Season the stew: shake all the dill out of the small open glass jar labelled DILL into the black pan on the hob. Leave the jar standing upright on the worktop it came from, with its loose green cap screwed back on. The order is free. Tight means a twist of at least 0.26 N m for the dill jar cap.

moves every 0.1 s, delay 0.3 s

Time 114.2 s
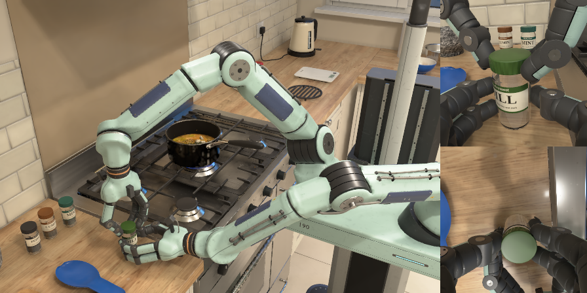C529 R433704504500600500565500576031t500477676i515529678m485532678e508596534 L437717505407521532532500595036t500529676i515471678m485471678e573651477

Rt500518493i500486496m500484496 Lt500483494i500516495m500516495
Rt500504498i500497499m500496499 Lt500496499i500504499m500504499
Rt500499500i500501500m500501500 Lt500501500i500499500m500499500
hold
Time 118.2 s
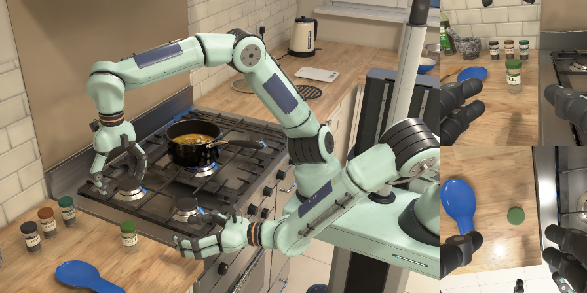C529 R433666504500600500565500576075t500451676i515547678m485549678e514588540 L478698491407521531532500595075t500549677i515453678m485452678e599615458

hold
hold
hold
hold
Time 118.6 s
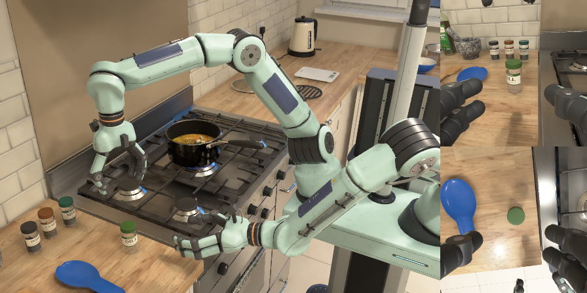C529 R433666504500600500565500576075t500451676i515547678m485549678e514588540 L478698491407521531532500595075t500549677i515453678m485452678e599615458

hold
hold
hold
hold
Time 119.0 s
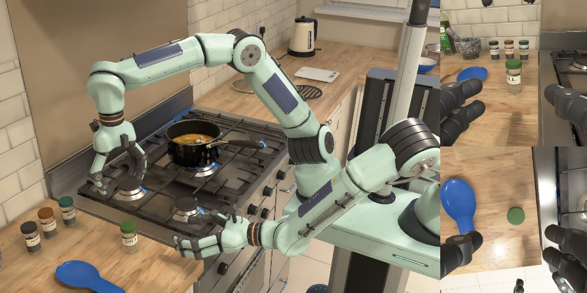C529 R433666504500600500565500576075t500451676i515547678m485549678e514588540 L478698491407521531532500595075t500549677i515453678m485452678e599615458

done
